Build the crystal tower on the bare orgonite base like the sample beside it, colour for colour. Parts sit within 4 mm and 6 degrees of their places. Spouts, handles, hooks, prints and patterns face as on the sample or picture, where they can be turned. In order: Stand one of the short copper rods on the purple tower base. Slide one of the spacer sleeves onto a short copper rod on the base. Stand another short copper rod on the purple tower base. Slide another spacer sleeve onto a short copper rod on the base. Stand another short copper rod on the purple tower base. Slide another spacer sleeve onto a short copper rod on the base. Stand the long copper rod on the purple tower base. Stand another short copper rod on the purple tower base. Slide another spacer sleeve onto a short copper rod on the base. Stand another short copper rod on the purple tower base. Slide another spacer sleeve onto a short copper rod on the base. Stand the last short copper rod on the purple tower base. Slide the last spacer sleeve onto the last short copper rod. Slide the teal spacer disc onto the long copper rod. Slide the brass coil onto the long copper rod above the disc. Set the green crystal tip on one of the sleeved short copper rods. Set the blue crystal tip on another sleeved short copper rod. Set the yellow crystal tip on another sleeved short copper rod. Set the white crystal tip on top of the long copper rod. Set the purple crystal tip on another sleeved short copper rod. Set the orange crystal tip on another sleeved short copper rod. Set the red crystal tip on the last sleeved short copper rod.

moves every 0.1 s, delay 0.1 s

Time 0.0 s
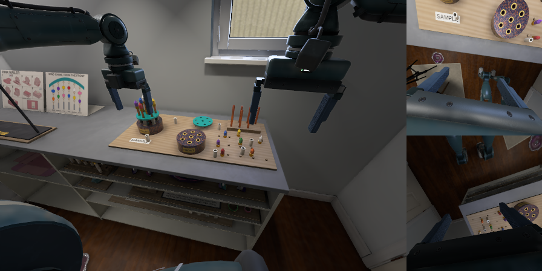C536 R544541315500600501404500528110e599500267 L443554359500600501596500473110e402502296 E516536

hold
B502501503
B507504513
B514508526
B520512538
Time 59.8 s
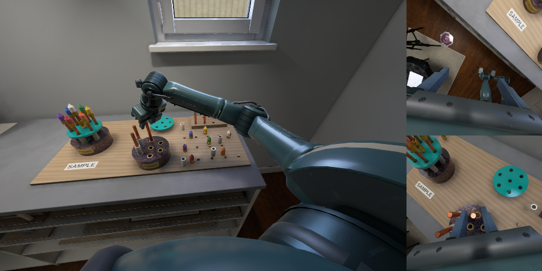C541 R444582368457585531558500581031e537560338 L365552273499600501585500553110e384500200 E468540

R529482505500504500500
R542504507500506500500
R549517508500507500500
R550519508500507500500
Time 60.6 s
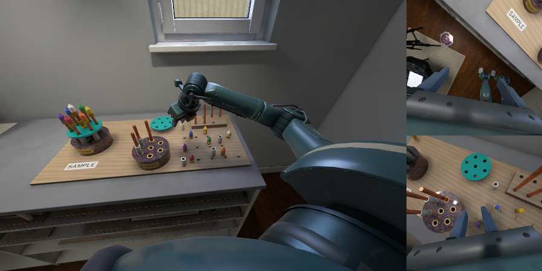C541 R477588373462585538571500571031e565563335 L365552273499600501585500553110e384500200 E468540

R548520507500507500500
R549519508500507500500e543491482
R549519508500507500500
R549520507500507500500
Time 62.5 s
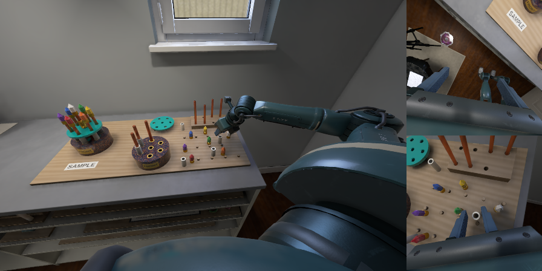C541 R521605379472585545585500553031e601555317 L365552273499600501585500553110e384500200 E468540

R500505500
R500511500
R500517500
R501518500
R501517500
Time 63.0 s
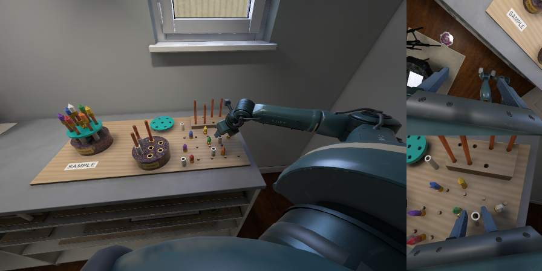C541 R521609379472585545585500553031e601556317 L365552273499600501585500553110e384500200 E468540

R500514500
R499508500
hold
hold
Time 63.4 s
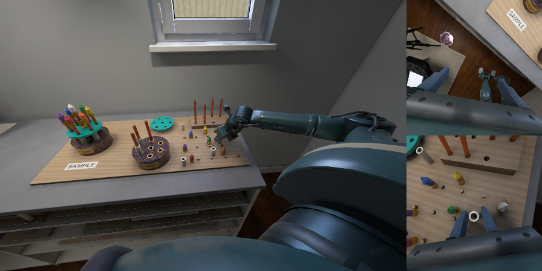C541 R521615379472585545585500553031e600557317 L365552273499600501585500553110e384500200 E468540

R501500500500500500483
hold
R500500500
hold
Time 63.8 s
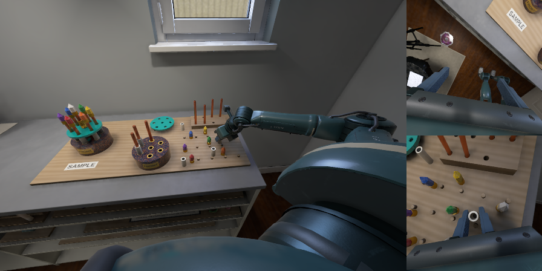C541 R521615379472585545585500553019e600557317 L365552273499600501585500553110e384500200 E468540

hold
hold
R500500500500500500493
R500500500500500500504
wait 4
R500490500
R498480500
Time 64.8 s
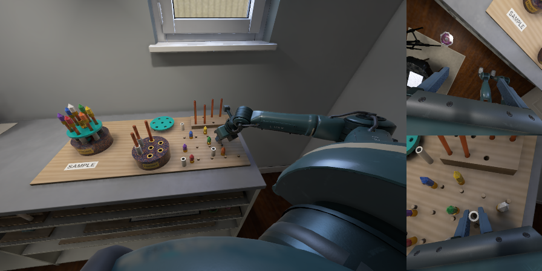C541 R521615379472585545585500553019e600557317 L365552273499600501585500553110e384500200 E468540

R488469498500498500500
R476465495500496500500
R463468493500494500500
R454474491500493500500
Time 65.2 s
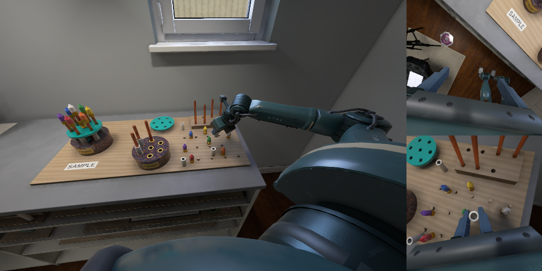C541 R514602378470585544583500556019e598557319 L365552273499600501585500553110e384500200 E468540

R449477490500492500500e464511523
R448478490500492500500e461507523
R449478490500492500500
R449478490500492500500
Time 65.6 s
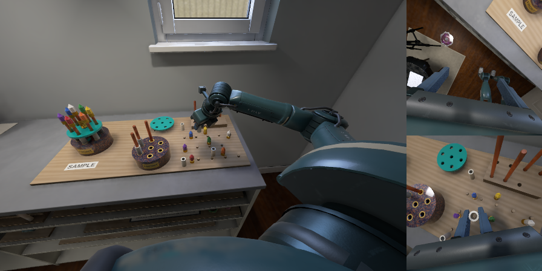C541 R493592374466585540576500565019e584561328 L365552273499600501585500553110e384500200 E468540

R449478490500492501500
R449478489500493501500
R450478489500493500500
R450478490501492500500
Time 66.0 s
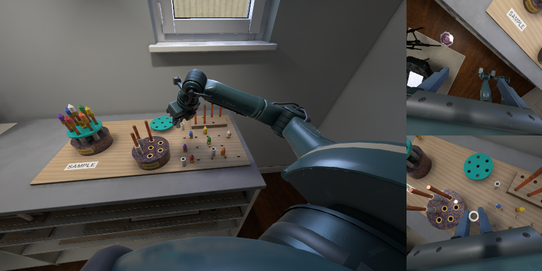C541 R472583369461585536568500573019e565562336 L365552273499600501585500553110e384500200 E468540

R451479490501492500500
R455481491500493500500
R464485493500495501500
R475489495500496501500
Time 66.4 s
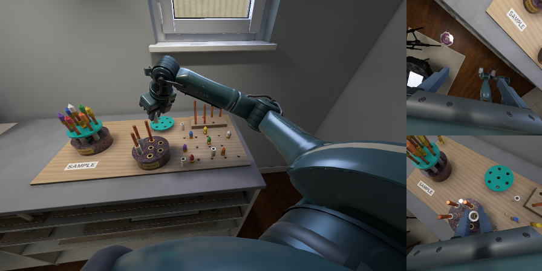C541 R452575366458585531560500580019e545558339 L365552273499600501585500553110e384500200 E468540

R488494497
R497498499
R500500500
hold
R499500501
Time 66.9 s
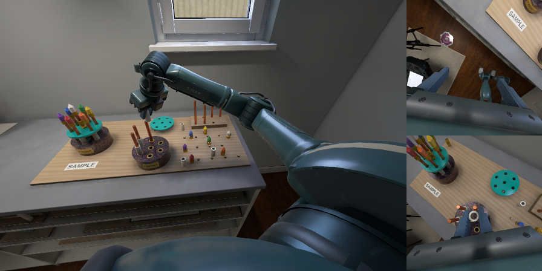C541 R447572364456585530558500582019e539556339 L365552273499600501585500553110e384500200 E468540

R494501504
R489503508
R489505508
R492507506
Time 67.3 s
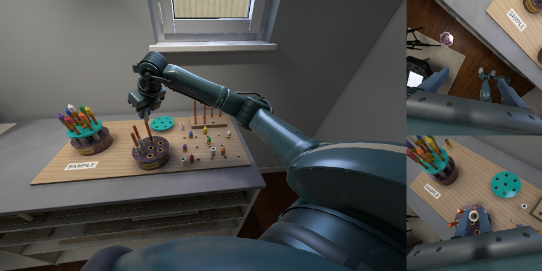C541 R444573367457585530558500582019e537556339 L365552273499600501585500553110e384500200 E468540

R496509503
R499509501
R500506500
hold
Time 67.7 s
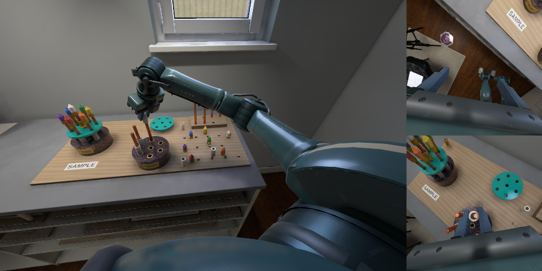C541 R443577368456585530558500582019e535557338 L365552273499600501585500553110e384500200 E468540

hold
hold
R500509500
R500519500
R500531500
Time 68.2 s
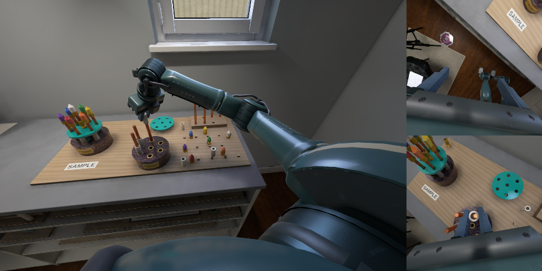C541 R443578368456585530558500582019e535558338 L365552273499600501585500553110e384500200 E468540

R500538500
R500542500
R500538500
R500528500
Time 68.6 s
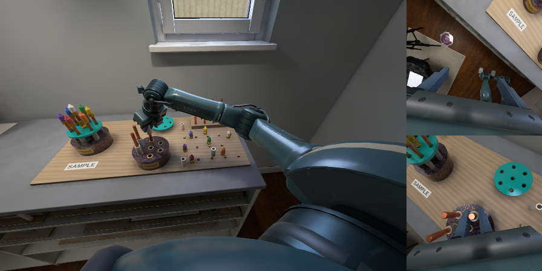C541 R443593368457585530558500582019e537565337 L365552273499600501585500553110e384500200 E468540

R500518500
R500509500
hold
hold
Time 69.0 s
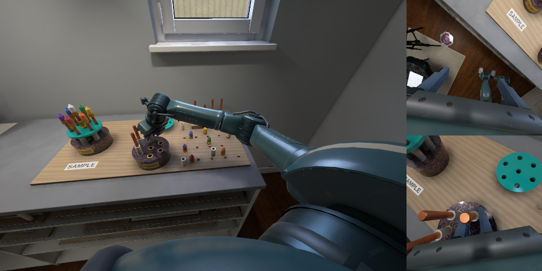C541 R443601368456585531558500582019e538569335 L365552273499600501585500553110e384500200 E468540

R500501500500500499513
hold
R500501500
hold
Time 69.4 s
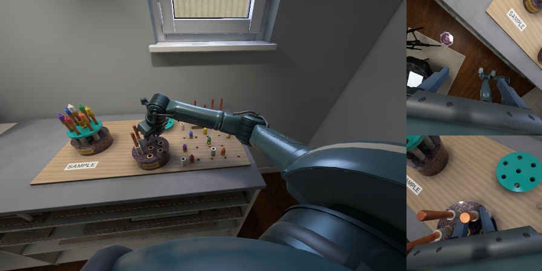C541 R443602368457585531558499582029e538569335 L365552273499600501585500553110e384500200 E468540

hold
hold
R500492500
R500482500
R500468501
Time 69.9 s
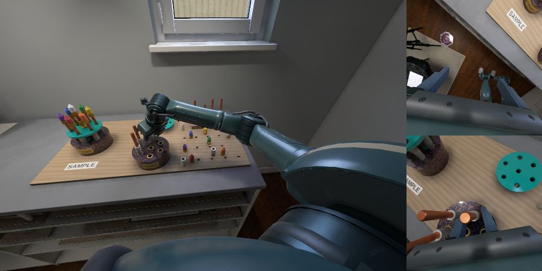C541 R443600368457585531558500582032e538567336 L365552273499600501585500553110e384500200 E468540

R500459500
R499453500
R501451501
R509456509500502500500
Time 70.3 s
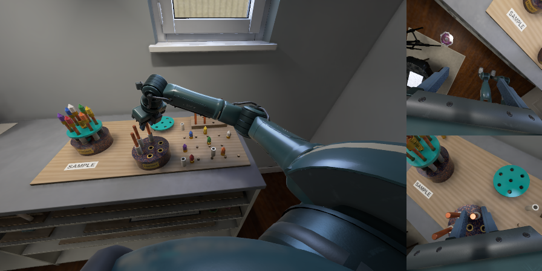C541 R442585368457585531558500582032e536561337 L365552273499600501585500553110e384500200 E468540

R518465518500505500500
R528482527500508500500
R535497533500509500500
R539505536500510500500
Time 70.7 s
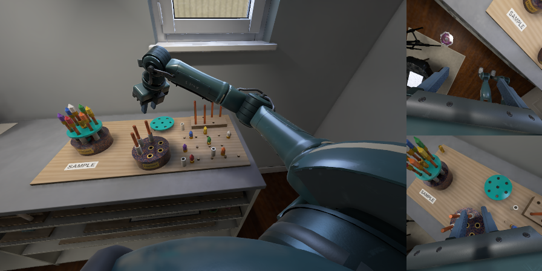C541 R449570374459585533563500578032e539554339 L365552273499600501585500553110e384500200 E468540

R539506536500510500500
R539505536500510500500
R539505536500510500500
R539505536500510500500
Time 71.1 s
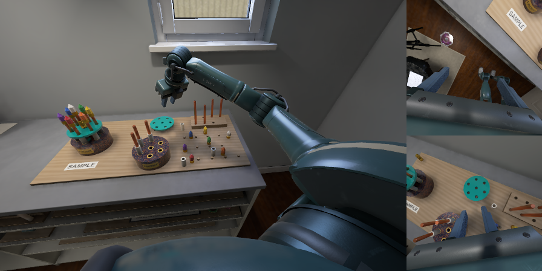C541 R466572389464585539573500568032e549554340 L365552273499600501585500553110e384500200 E468540

R538505536500510500500
R537505534500509500500
R534505531501508499500
R527504524501507499500
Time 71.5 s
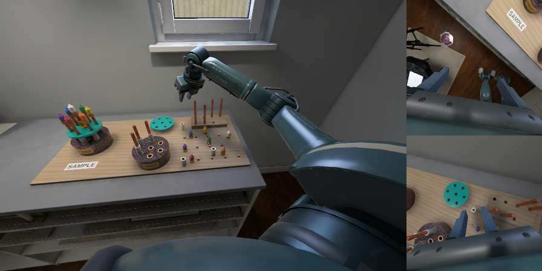C541 R482574404469585543582501557032e556554339 L365552273499600501585500553110e384500200 E468540

R518502516500505500500
R509500509
hold
hold
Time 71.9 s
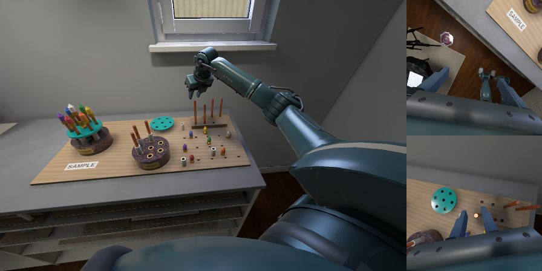C541 R490575412473585545586500551032e558553339 L365552273499600501585500553110e384500200 E468540

hold
hold
R500508499
R500517499
R500524500
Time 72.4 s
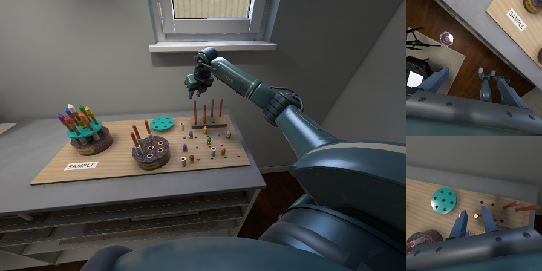C541 R490576412473585545586500551032e558554339 L365552273499600501585500553110e384500200 E468540

R500525500
R500524499
R500519499
R500511500
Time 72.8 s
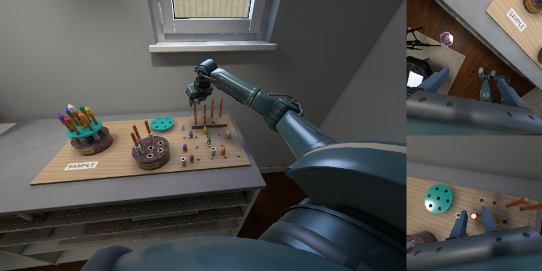C541 R490586411473585545586500551032e559558338 L365552273499600501585500553110e384500200 E468540

R500504500
hold
R500500500500500500468
hold
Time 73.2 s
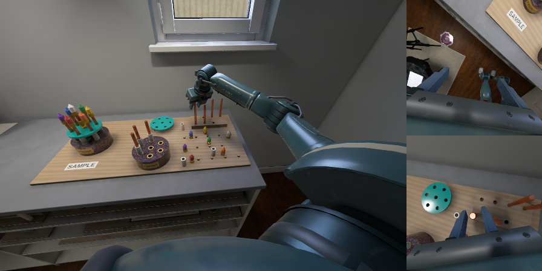C541 R490589411473585545586500551032e560559338 L365552273499600501585500553110e384500200 E468540

hold
hold
hold
hold
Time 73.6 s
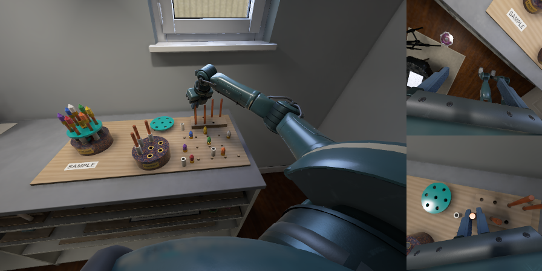C541 R490589412473585545586500551011e560559338 L365552273499600501585500553110e384500200 E468540

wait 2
R500492500
R499482499
R497468497
R493461492501498500500
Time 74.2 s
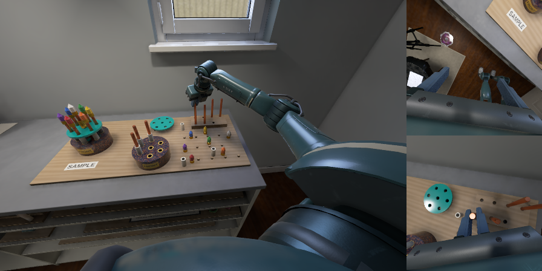C541 R490585411473585545586500551011e559558338 L365552273499600501585500553110e384500200 E468540

R482468480500495500500
R473483467500492500500
R467493461500491500500
R467497460500490500500
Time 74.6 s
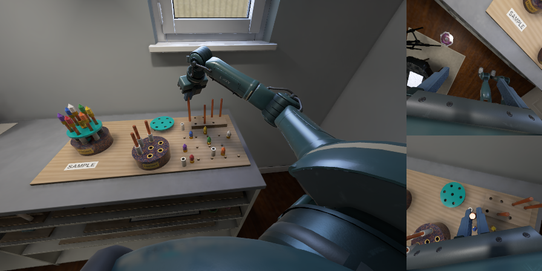C541 R482574401470585543581499558011e557554339 L365552273499600501585500553110e384500200 E468540

R466498459500490500500
R466499458500490500500
R466498458499490501500
R467498459499490500500
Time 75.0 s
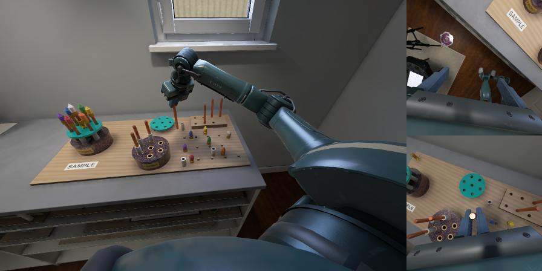C541 R467573384464585539572499569011e553555339 L365552273499600501585500553110e384500200 E468540

R467498459500490500500
R467497459500490500500
R468498461500490500500
R471498464500491500500
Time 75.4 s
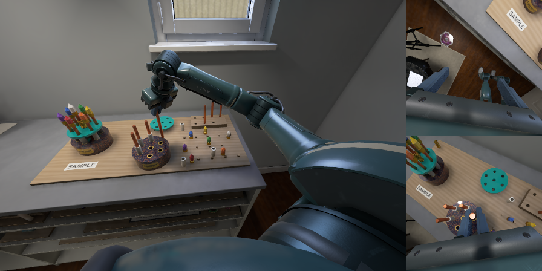C541 R453572367459585533562500579011e545556339 L365552273499600501585500553110e384500200 E468540

R477498472500493501500
R484498480500495501500
R492499490
hold
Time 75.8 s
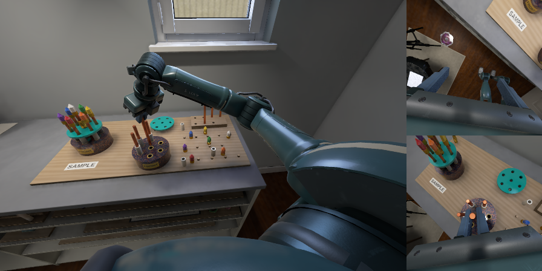C541 R445572356455585529554500584011e538556339 L365552273499600501585500553110e384500200 E468540

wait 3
R501504500
R501509499
R501512499
R500511500
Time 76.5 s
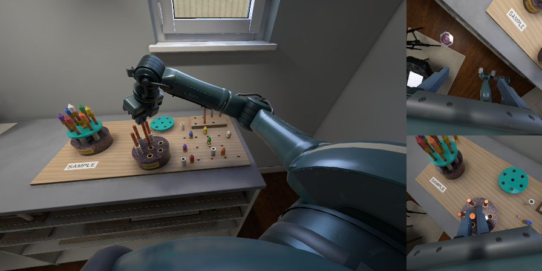C541 R445574356455585529554500584011e538557339 L365552273499600501585500553110e384500200 E468540

R500512500
R500513500
R500518500
R500521501
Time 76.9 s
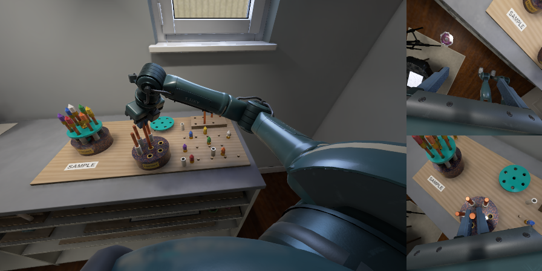C541 R445578356455584529554499584011e539559339 L365552273499600501585500553110e384500201 E468540

R500522501
R500520501
R499516500
hold
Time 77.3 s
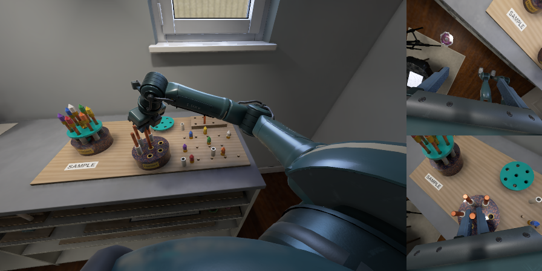C541 R445583357455584529554500584011e540562338 L365552273499600501585500553110e384500201 E468540

hold
R500506501
R500501501
R500499501
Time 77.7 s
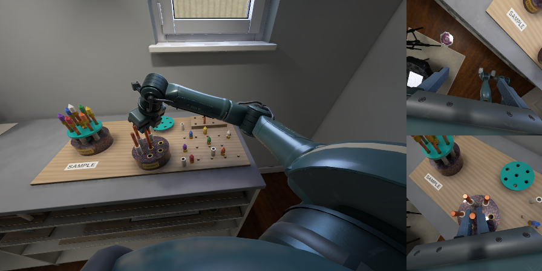C541 R445583356455584529554500584011e540562338 L365552273499600501585500553110e384500200 E468540

R500499500499500499520
hold
hold
hold
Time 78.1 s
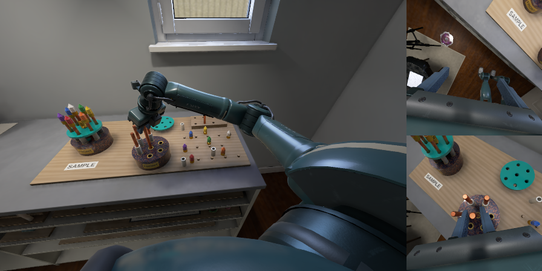C541 R445583356455585528554500584030e540561338 L365552273499600501585500553110e384500200 E468540

hold
hold
R500491500
R500480501
R505468506500501500500
